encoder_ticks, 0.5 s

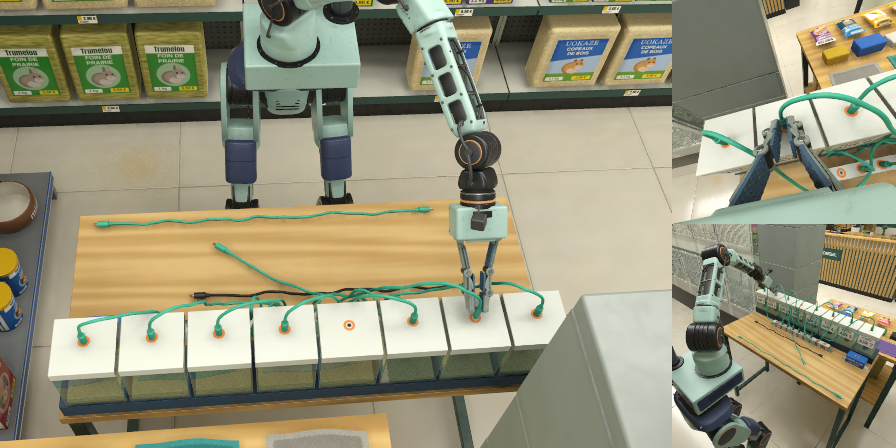R joints -44 48 -22 74 -19 22 49, 745 311 1024, 70 1 -71, 1 -100 0, 12. Torso joints 373. Camera 1407 -89 2280, -56 10 -82, 9 99 6
1552,2597,1802,2893,1829,2298,2611,12,373

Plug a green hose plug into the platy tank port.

1580,2636,1835,2861,1842,2318,2589,0,373
